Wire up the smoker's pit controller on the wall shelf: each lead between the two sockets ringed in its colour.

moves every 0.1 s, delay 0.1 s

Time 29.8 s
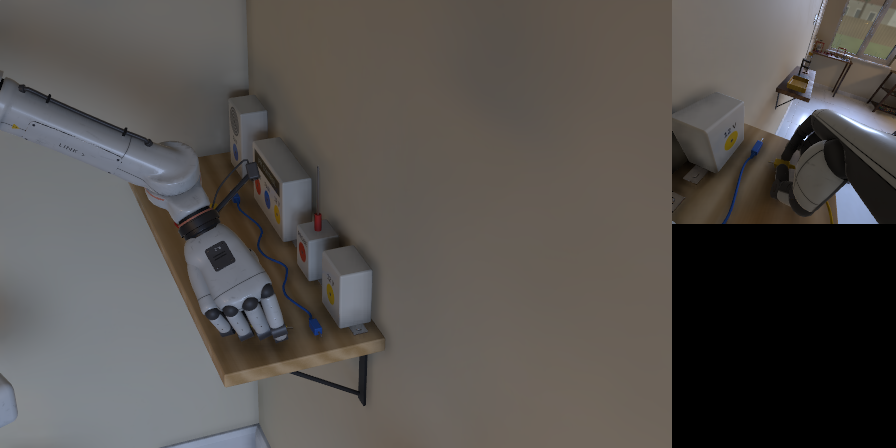C531 R480755606536593511537497407000t526551654i526580656m509564589r485561579l468559572e346658616

Rt500503499i500497499
Rt500499500i500501500
Rt500498500
Rt500498500i500502500
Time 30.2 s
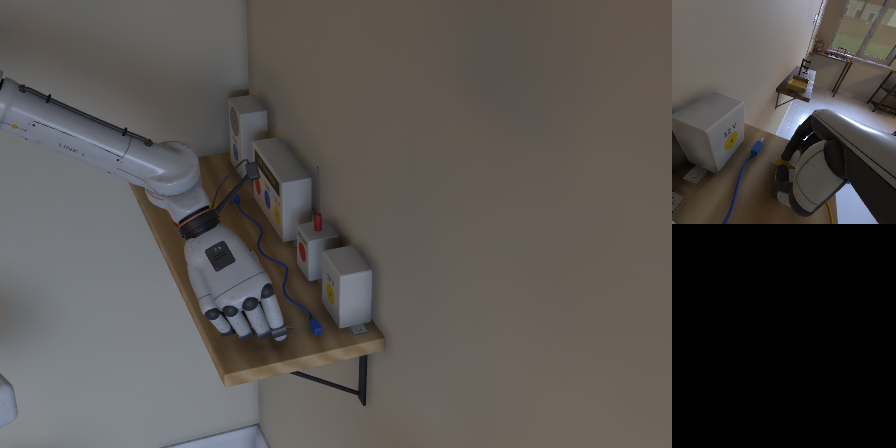C531 R480755606536593511537497407001t526550654i526582656m509564589r485561579l468559572e347658616

Rt500498500i499502500
Rt500494500i499507499m500499503r500499502l500499502
Rt499493500i499507500m500499508
Rt499496500m500497510r500497508l501497507
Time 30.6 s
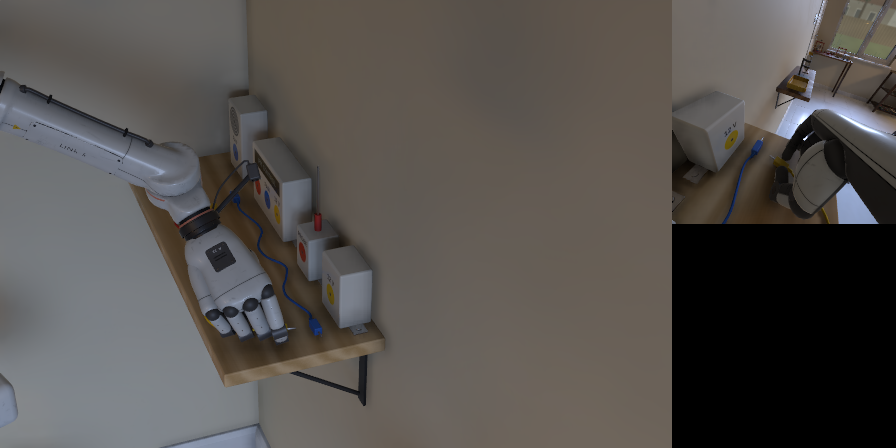C531 R480755606536593511537497407008t526545654i525587656m509563591r485560580l468559573e347658616

R500500500m500499510r500498505l501499504
Ri500501500m500500508r501496506l502498507
Rm500500503r501497505l501499506
R499499500m500500503l501499505
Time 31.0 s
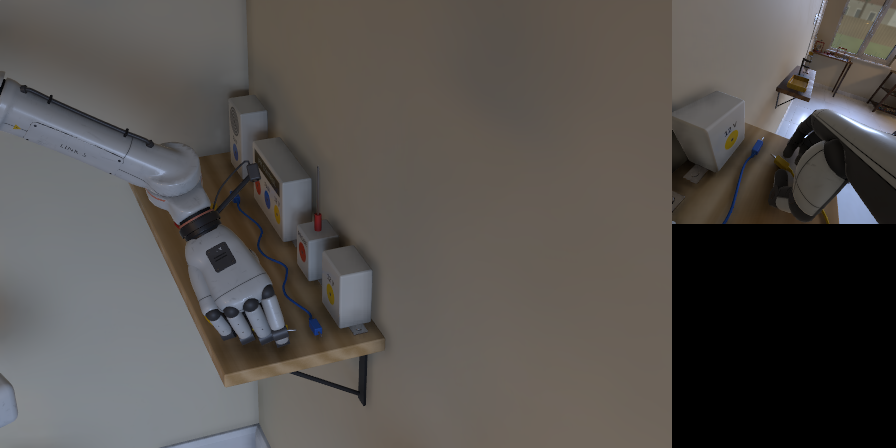C531 R480755606536593511537497407012t525543654i525590656m509561603r486557587l469556579e347658616

Rr500500502
Rr499501502l501500501
hold
Rr500501502
hold
Rr500501501
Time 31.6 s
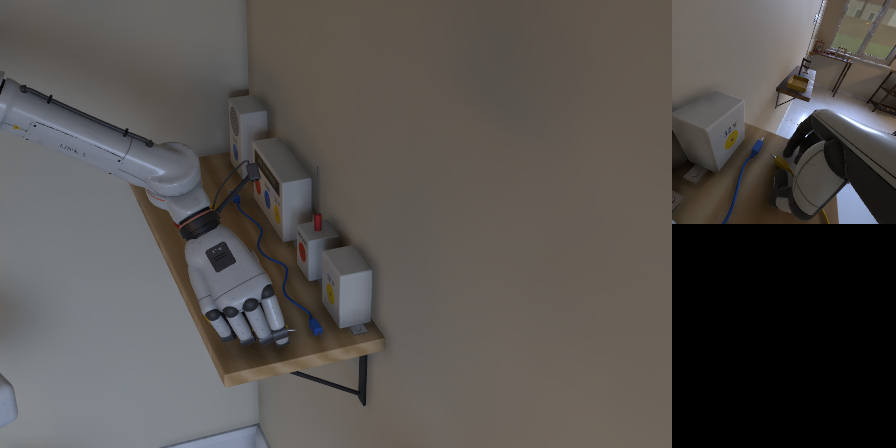C531 R480755606536593511537497407012t525543654i525591656m509561605r486557594l470555584e347658616

hold
R499498500
R499494500
R499490500
R496487499
R493486498
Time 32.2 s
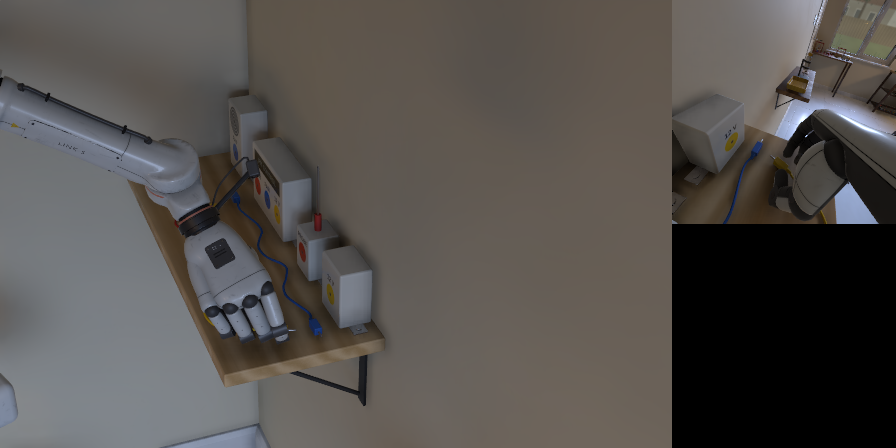C531 R480752606536593511537497407012t525543654i525591656m509561605r486557594l470555584e345657615

R487487497
R483490497
R485494497
R490496498
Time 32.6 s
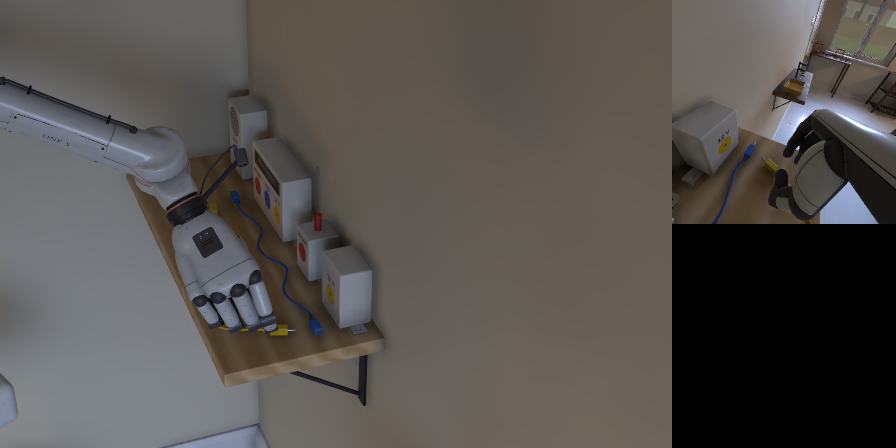C531 R474747605536593511537497407012t525543654i525591656m509561605r486557594l470555584e337657614

R495498499
hold
hold
hold
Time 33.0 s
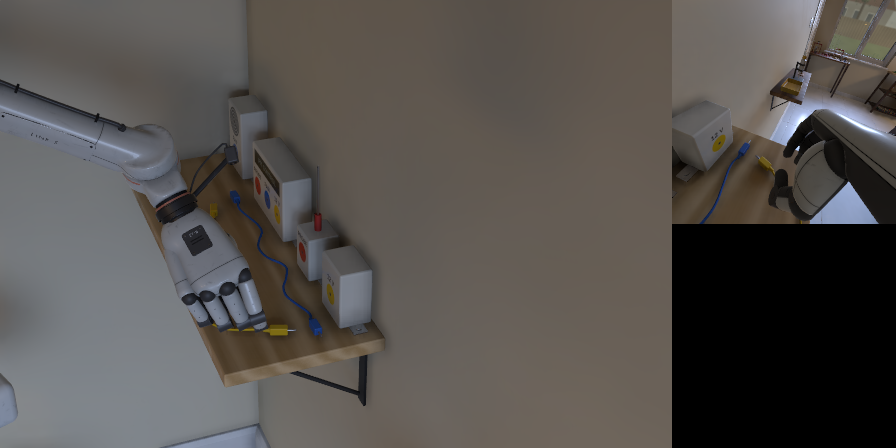C531 R472747604536593511537497407012t525543654i525591656m509561605r486557594l470555584e336657614

R499500508t499505500i500495500
R498500518t499510500i501489500
R496499531t500505499i501495498m500501499r500500499l500500499
R495500542t500498501i500499500m499501500r500501500l500500501
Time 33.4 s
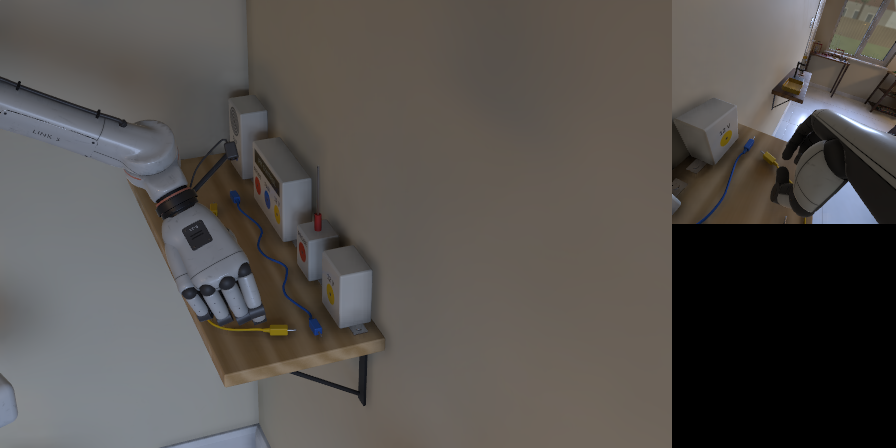C531 R471747612536593511537497407001t524550654i526583656m509561605r486557593l470555584e336657615

R495500549t500500501i500497501
R494501552i500497501r500500501
R494501553t500505500i500497500
R494500553t501508496i501492496m500500499r500500498l500500498
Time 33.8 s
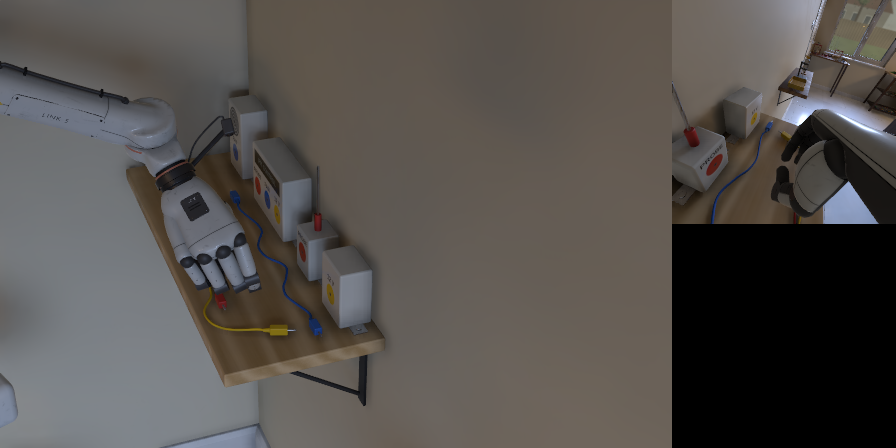C531 R468747634536593510536496407000t524551655i526582657m509562605r486557594l470555585e339657617

R494500552501499501500t502515492i503484491m500500495r500500496l501500496
R494500553t500500499i501499500m500500501r499500500l501500500
R495501553t499496503i499505503m499500503
R495501553r500500502l500500502
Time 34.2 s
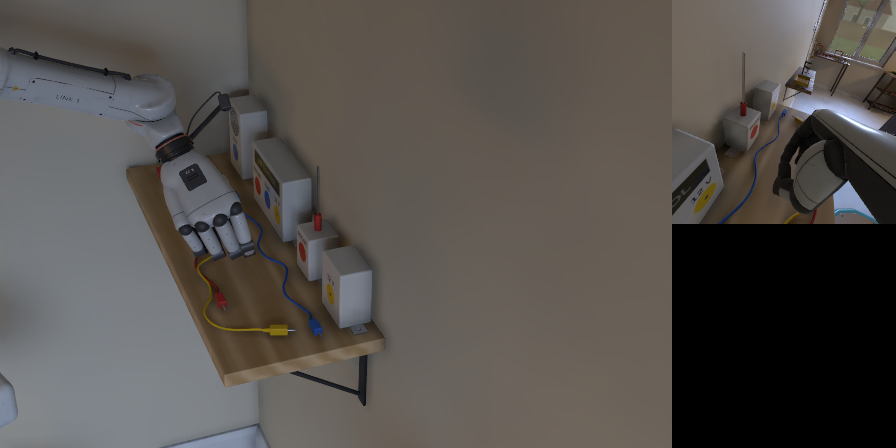C531 R464747657536593510536496407000t525555653i527578655m508562604r486557593l470555584e345658624

R494501550i500502501r500500501
R494500548
R495500544
R496500541501498500500
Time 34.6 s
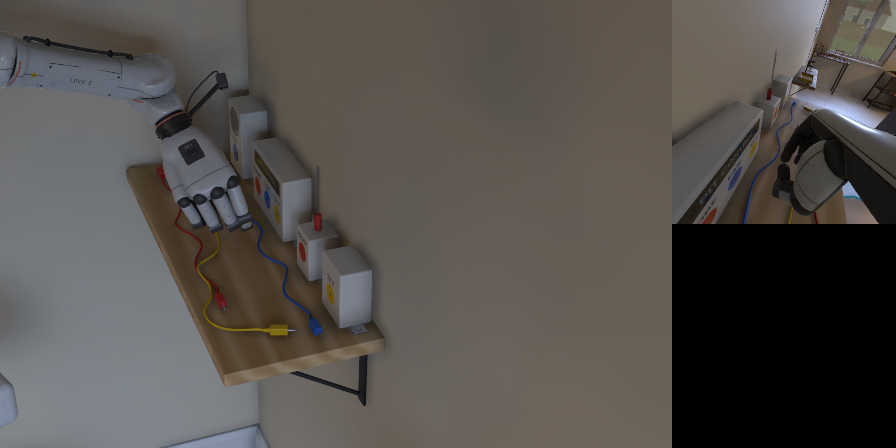C531 R461747679536593510536496407000t524554654i527579656m508562605r486557594l470555585e351661633

R497500530
R498500519
R499500508
hold
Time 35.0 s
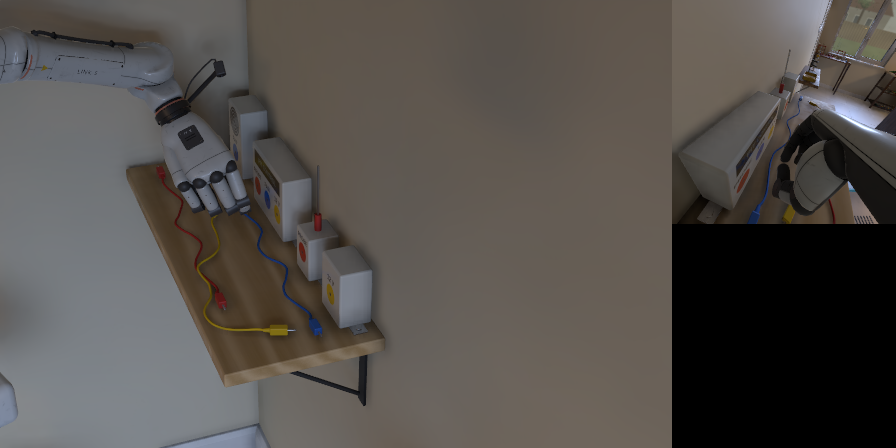C531 R460748688536593511537496407000t524554654i527579656m508562605r486557594l470555585e353663637

hold
hold
hold
hold
hold
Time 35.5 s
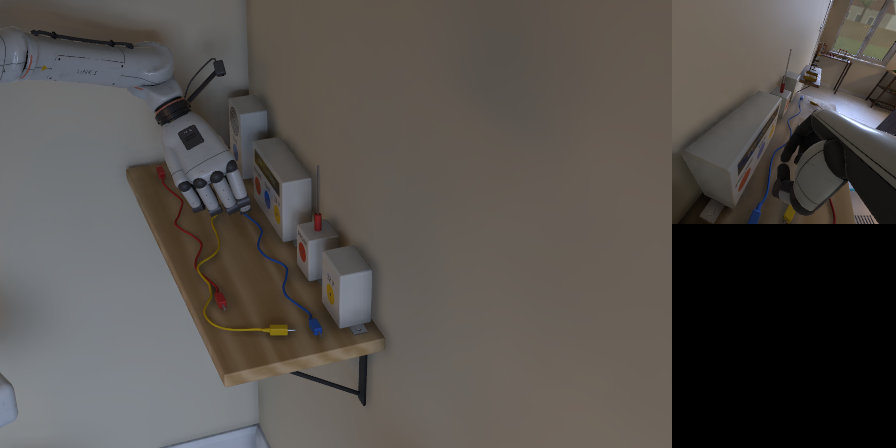C531 R460748688536593512538497408000t524554654i527579656m508562605r486557594l470555585e353662637

hold
R499499498
hold
R500499499
hold
R500499500500501500500
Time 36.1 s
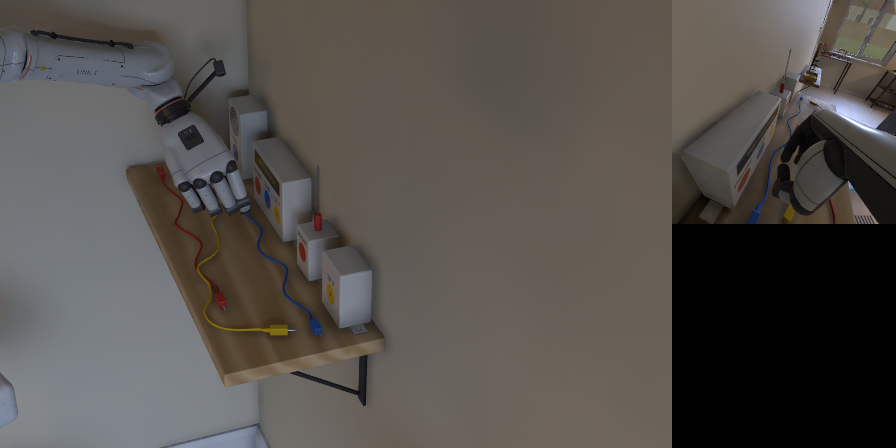C531 R460748688536593512538497408000t524554654i527579656m508562605r486557594l470555585e353662637

R501500504500502500500
R502501510500504500500
R505503517500507500500
R506505521500510500500
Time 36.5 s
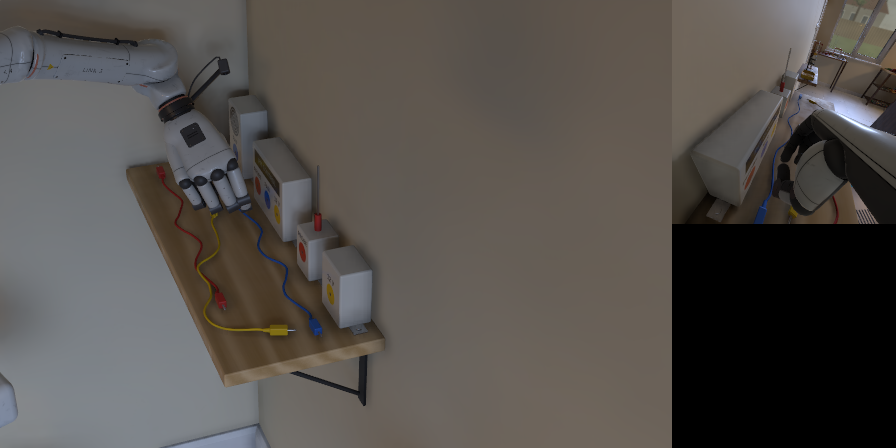C531 R461748692536593509532497405000t524554654i527579656m508562605r486557594l470555585e357665642

R506507522500510500500
R505507519500508500500
R504507512500505500500
R502508504
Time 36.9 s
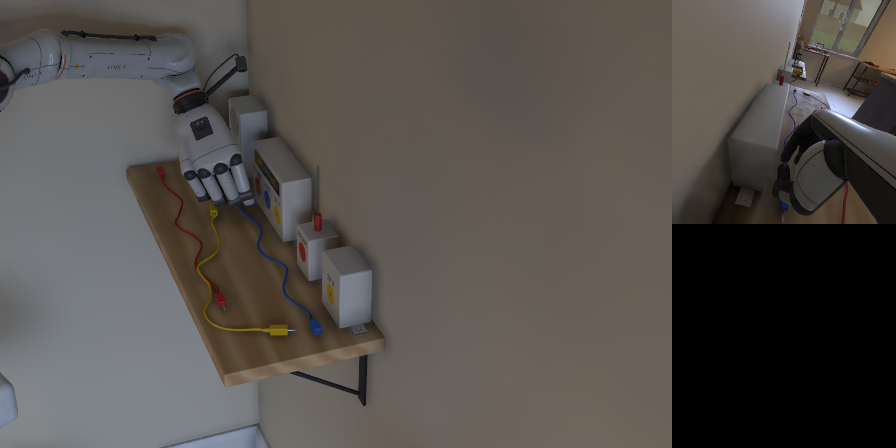C531 R463752700536593504519496402000t524554654i527579656m508562605r486557594l470555585e364672653

R500509500501500499500
R499508499
R499506499
R499505499
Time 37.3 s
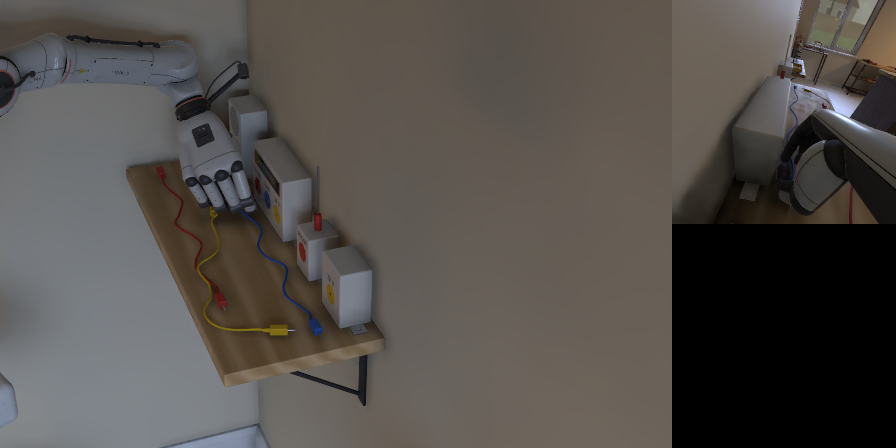C531 R463755701537593504519497402000t525553654i527579656m508562605r486557594l470555585e364673653

hold
hold
hold
R497500498t499499501
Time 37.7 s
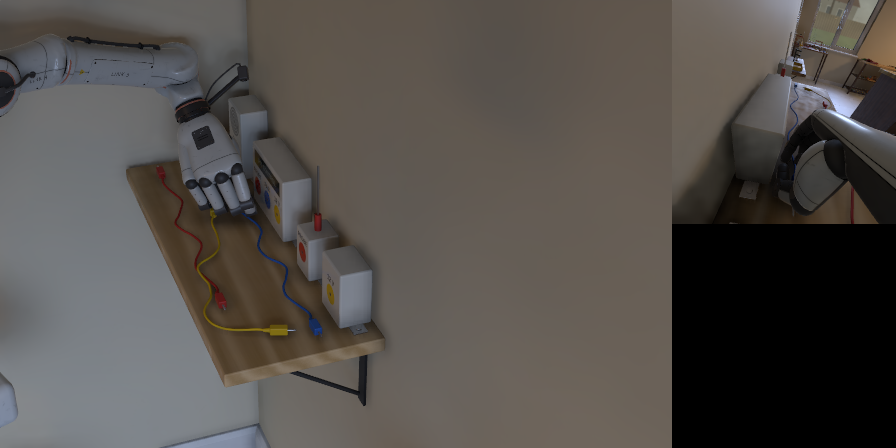C531 R463756701537593505519497402000t525554654i527579656m508562605r486557594l470555585e364673653

R493500496
R488500495
R485501494
R485501493
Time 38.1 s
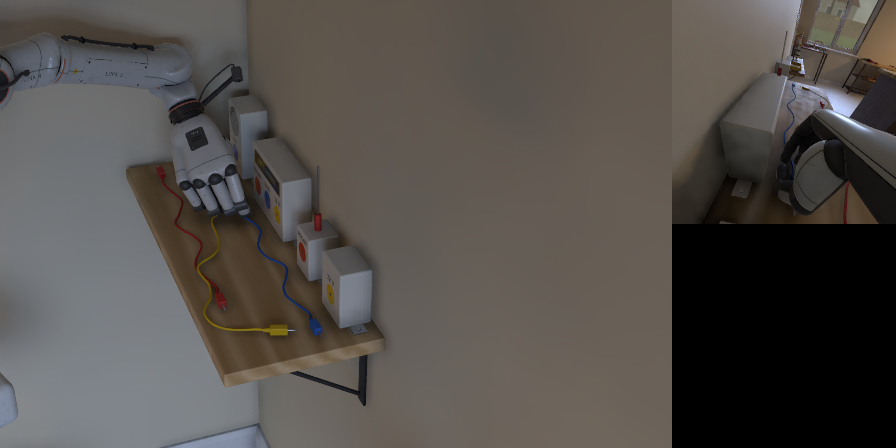C531 R459756699537593505519497402000t525553654i527579656m508562605r486557594l470555585e361670651

R485500493t498499501
R484500493
R485500494
R490499496
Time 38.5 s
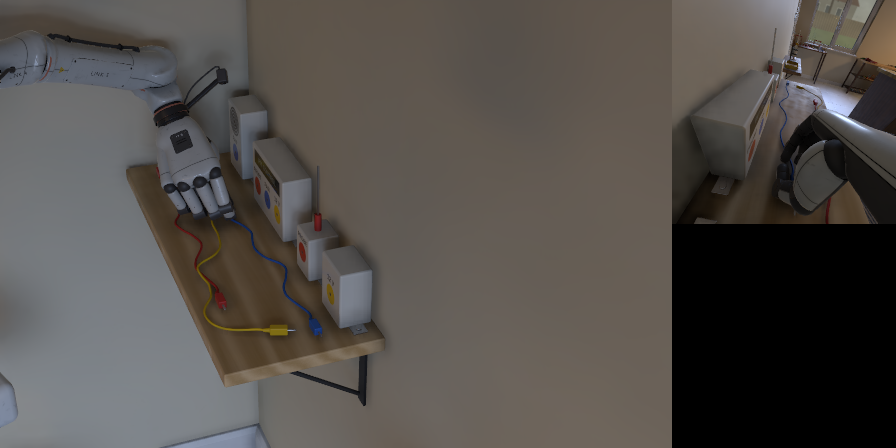C531 R453756696538593505519497402000t525553655i527579656m508562605r486557594l470555585e357668648

R495497497
R498492498
R500487499
R501486499t501500499
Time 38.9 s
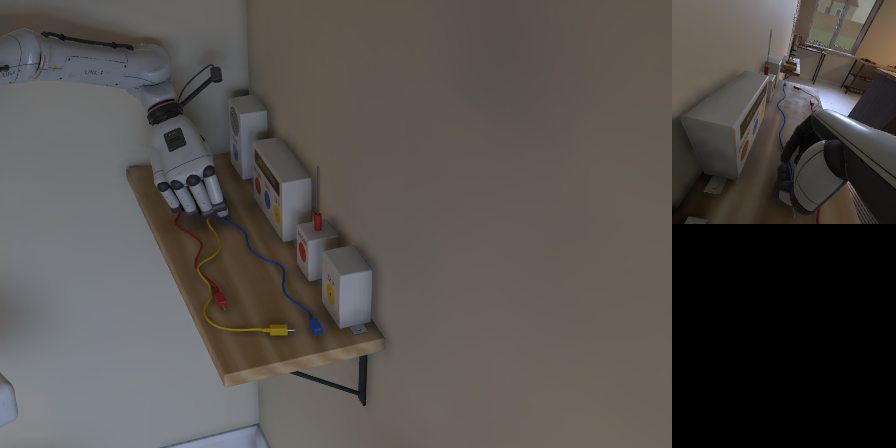C531 R451753696537593505519497402000t523553655i527579656m508562605r486557594l470555585e356667646

R500489499
hold
hold
R500499499
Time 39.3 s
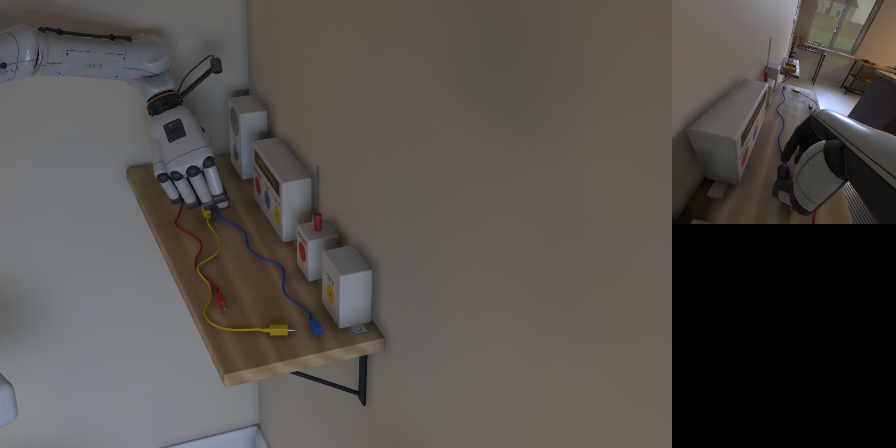C531 R451750696537593505519497402000t524553654i527579656m508562605r486557594l470555585e356666646

R500499499
Rt500497500i499504500
R499499498500497500500t500492500i499509500
R498498498500494500500t500491500i498510500
R497497497500490500500
